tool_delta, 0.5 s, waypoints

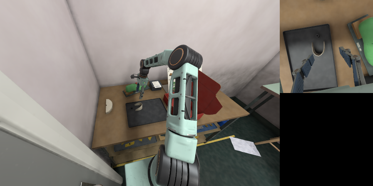R -8 579 613, -18 98 -6, -32 0 95, 88. Base. Head -13 43. Camera 1526, 0 68 73, 100 0 0

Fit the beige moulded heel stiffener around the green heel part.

R500473541519509519500
